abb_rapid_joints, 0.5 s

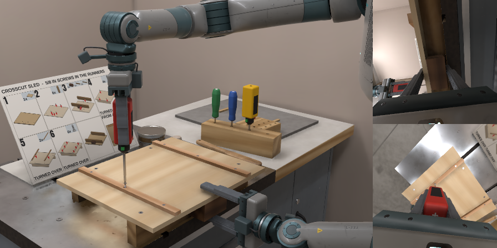R joints 78 10 -83 76 -102 93 56, 660 13 217, -1 0 -100, 17 -99 0, 42. L joints -24 -7 -13 99 -70 24 146, 464 -28 43, 85 -53 0, 0 0 -100, 70. Torso joints 908. Base. Camera 310 1064 624, 18 -93 -32, -98 -19 1
T_ROB_R: MoveAbsJ [78.4,9.6,-82.6,76.0,-101.9,92.7,55.7], vmax, fine, tool0;
T_ROB_R: g_MoveTo 41.7;
T_ROB_L: MoveAbsJ [-23.7,-7.2,-12.6,98.7,-70.1,23.9,145.9], vmax, fine, tool0;
T_ROB_L: g_MoveTo 69.6;
Set_torso [907.9];
Set_base [0.0,0.0,0.0];

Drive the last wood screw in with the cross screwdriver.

T_ROB_R: MoveAbsJ [76.9,9.2,-81.1,75.7,-103.9,93.4,84.9], vmax, fine, tool0;
T_ROB_R: g_MoveTo 31.6;
